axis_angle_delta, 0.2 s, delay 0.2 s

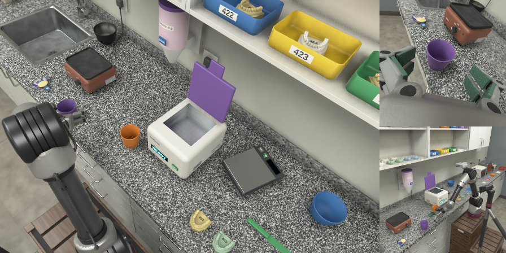R 490 482 90, 49 68 -55, 81 -58 0, 112. Camera 216 -355 1073, 49 36 -80, 68 -73 9

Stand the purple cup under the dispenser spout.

position: 0.4 1.0 -0.7; rotation: 0.47 0.10 0.88 0.1
